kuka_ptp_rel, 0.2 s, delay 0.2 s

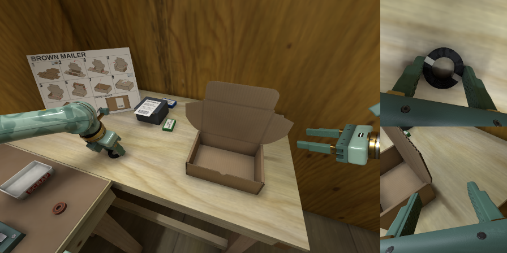R joints 99 69 -103 105 140 -32 -45, 547 -225 149, 45 74 -50, 85 -52 0, 66. L joints 75 82 -84 117 92 -77 59, 430 404 17, 24 -1 -97, -2 -100 0, 55. Torso joints 317. Base. Head 16 42. Camera 154 23 479, 71 20 -68, 28 -96 0

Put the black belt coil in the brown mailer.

R: PTP_REL {A1 -0.01, A2 0.13, A3 0.02, A4 0.11, A5 0.02, A6 0.00, A7 -0.05}
L: PTP_REL {A1 2.49, A2 1.18, A3 2.09, A4 1.62, A5 4.47, A6 -4.71, A7 0.93}
L: GRIP(51.9)
